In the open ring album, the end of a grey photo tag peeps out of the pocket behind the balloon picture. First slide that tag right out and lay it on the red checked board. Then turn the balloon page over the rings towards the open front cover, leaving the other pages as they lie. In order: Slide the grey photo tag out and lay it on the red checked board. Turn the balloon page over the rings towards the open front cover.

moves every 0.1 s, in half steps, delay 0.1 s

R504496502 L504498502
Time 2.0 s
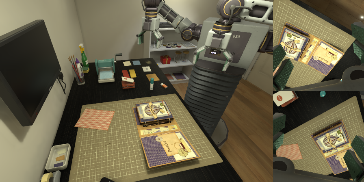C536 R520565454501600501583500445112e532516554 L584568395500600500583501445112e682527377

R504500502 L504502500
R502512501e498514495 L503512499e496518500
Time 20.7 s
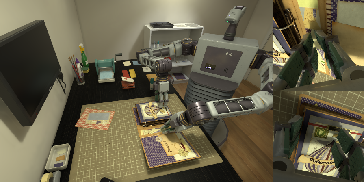C536 R539639415504599486521485403067e515606518 L543650369461586533533547418014e662597378

R507436479470500493500
R509434475468500492500
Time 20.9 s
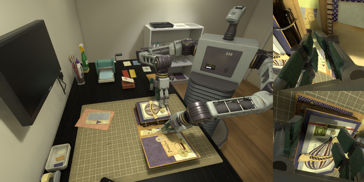C536 R540634414505597478521478405067e515605520 L542650369461586533533547418014e662598378

R510436469468498492500 L503502504
R511442463467498494500e499496515 L503502504
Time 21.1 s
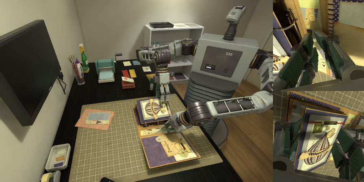C536 R540626412508594467519466408066e514605523 L542650370461586533533547418014e662598378

R514448457469500495500e499498506
R515454447478500495500e501502473
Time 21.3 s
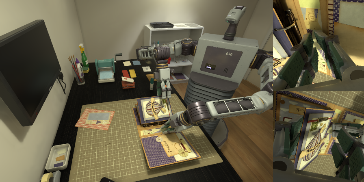C536 R541621409510591459519458411066e514604524 L542650369461586533533547418014e662598378

R516464440488498496500e502504449
R513482459
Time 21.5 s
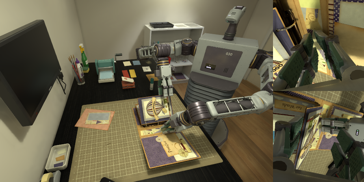C536 R542614403511586449518448416066e514603522 L542650370461586533533547418014e662598378

hold
R504498500
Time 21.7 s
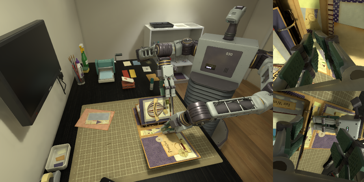C536 R543612398512585449518447417064e514603517 L543650369461586533533547418013e662598378

R504498502
hold
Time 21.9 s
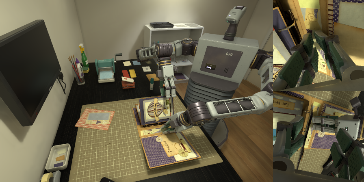C536 R543612398512585448518447417063e514603517 L542650369461586533533547418014e662598378

hold
hold
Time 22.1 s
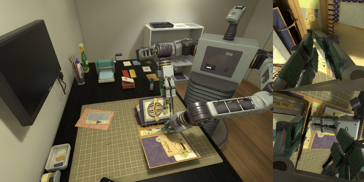C536 R543612398512584448518447417064e514603517 L542650369461586533533547418014e662598378

hold
R503496495504500500496 L524466490
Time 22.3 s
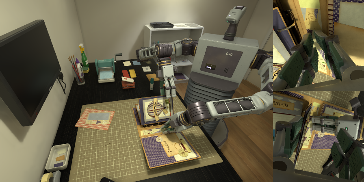C536 R543612398512584448518446417065e514603517 L542650369461586533533547418014e662598378

R505496487512500502483 L546432477500500500510e536468476
R510496476521500507500 L567424472
